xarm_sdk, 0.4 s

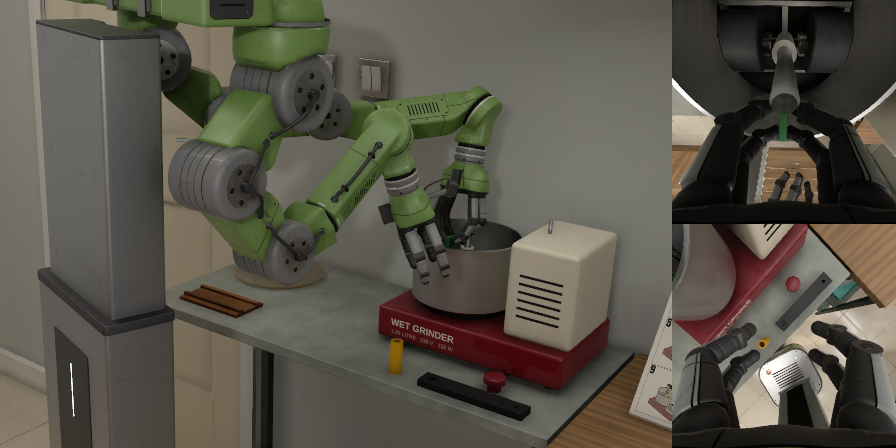R 417 -174 238, 30 -16 -94, -46 -89 0, 61, tips 18 -38 147, 18 38 146, -18 38 146, -18 -38 147. L 583 -70 233, -21 -7 -98, 31 -95 0, 3, tips 19 8 145, 18 -11 146, -18 -10 146, -18 9 146. Base. Camera -639 -1288 784, 58 76 -30, 80 -60 3
right.set_servo_cartesian([416.7, -174.4, 237.7, 180.0, -20.0, -27.4])
right.set_gripper_position(409)
right.move_thumb(17.9, -38.4, 147.0)
right.move_index(18.4, 38.2, 146.5)
right.move_middle(-18.4, 37.9, 146.2)
right.move_ring(-18.4, -38.5, 146.6)
left.set_servo_cartesian([582.6, -69.7, 232.8, -179.9, 12.8, 18.2])
left.set_gripper_position(19)
left.move_thumb(18.6, 8.1, 145.3)
left.move_index(18.4, -10.6, 146.0)
left.move_middle(-18.4, -10.3, 146.1)
left.move_ring(-18.4, 8.6, 145.6)
base.move(0.0, 0.0, 0.0)

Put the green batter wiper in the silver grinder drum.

right.set_servo_cartesian([416.4, -174.2, 237.9, 180.0, -19.9, -27.4])
right.move_index(18.4, 38.5, 146.6)
right.move_middle(-18.4, 38.0, 146.2)
left.set_servo_cartesian([583.4, -70.4, 233.7, -180.0, 14.9, 18.6])
left.set_gripper_position(0)
left.move_thumb(18.5, -23.8, 123.6)
left.move_index(18.4, 35.3, 110.2)
left.move_middle(-18.4, 35.6, 109.8)
left.move_ring(-18.4, -34.9, 110.3)
